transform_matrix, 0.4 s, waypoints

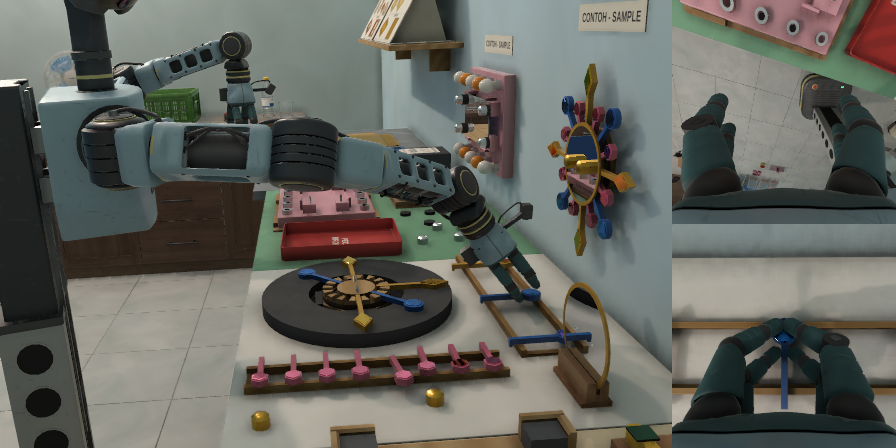R 706 -334 35, 55 -16 -82, -28 -96 0, 0, tips 19 -8 131, 19 7 131, -19 11 132, -19 -10 132. L 382 395 227, 0 0 -100, 0 -100 0, 112, tips 19 66 131, 19 -66 131, -19 -66 131, -19 66 131. Base. Camera 53 -1240 488, 31 90 -29, 94 -34 -4
right matrix: 0.786 -0.278 0.553 0.706 -0.228 -0.961 -0.158 -0.334 0.575 -0.002 -0.818 0.035; gripper: 0.000; thumb: 0.019 -0.008 0.131; index: 0.019 0.007 0.131; middle: -0.019 0.011 0.132; ring: -0.019 -0.010 0.132
left matrix: 1.000 -0.001 -0.001 0.382 -0.001 -1.000 -0.001 0.395 -0.001 0.001 -1.000 0.227; gripper: 0.112; thumb: 0.019 0.066 0.131; index: 0.019 -0.066 0.131; middle: -0.019 -0.066 0.131; ring: -0.019 0.066 0.131
base: 0.000 0.000 0.000

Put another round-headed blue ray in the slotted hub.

right matrix: 0.733 -0.445 0.514 0.680 -0.364 -0.896 -0.255 -0.331 0.574 0.000 -0.819 0.071; thumb: 0.019 -0.004 0.129; index: 0.019 -0.001 0.127; middle: -0.019 0.000 0.127; ring: -0.019 0.000 0.128
left matrix: 1.000 -0.001 -0.001 0.382 -0.001 -1.000 0.000 0.395 -0.001 0.000 -1.000 0.227
